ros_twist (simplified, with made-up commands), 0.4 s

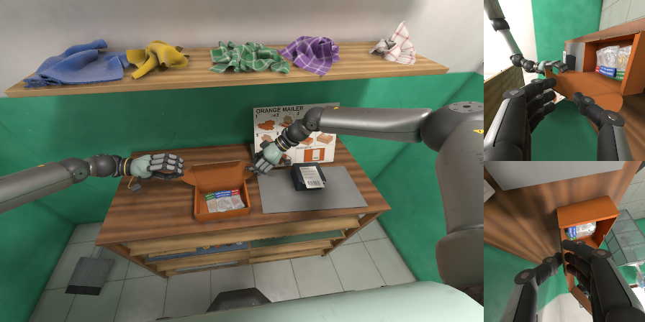R 588 -106 952, -2 66 -75, -99 8 9, 0, tips 0 -9 145, 23 5 145, 0 7 146, -23 8 147. L 554 168 1018, 0 -97 -24, 6 24 -97, 26, tips 0 22 145, 23 -21 146, 0 -22 146, -23 -21 147. Base. Head -7 48. Camera 135 -9 1509, 66 -8 -75, -12 -99 0

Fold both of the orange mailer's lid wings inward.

right_twist: {linear: {x: 0.000, y: 0.000, z: 0.000}, angular: {x: 0.00, y: 0.00, z: 0.00}}
right_gripper: {position: 0.000}
right_thumb: {thumb_x: 0.000, thumb_y: 0.000, thumb_z: 0.000}
right_index: {index_x: 0.000, index_y: 0.000, index_z: 0.000}
right_middle: {middle_x: 0.000, middle_y: 0.000, middle_z: 0.000}
right_ring: {ring_x: 0.000, ring_y: 0.000, ring_z: 0.000}
left_twist: {linear: {x: 0.022, y: 0.039, z: -0.015}, angular: {x: 0.42, y: -0.99, z: -0.58}}
left_gripper: {position: 0.026}
left_thumb: {thumb_x: 0.000, thumb_y: 0.000, thumb_z: 0.000}
left_index: {index_x: 0.000, index_y: 0.000, index_z: 0.000}
left_middle: {middle_x: 0.000, middle_y: 0.000, middle_z: 0.000}
left_ring: {ring_x: 0.000, ring_y: 0.000, ring_z: 0.000}
cmd_vel: {linear: {x: 0.000, y: 0.000}, angular: {z: 0.000}}
head: {pan: 0.00, tilt: 0.00}
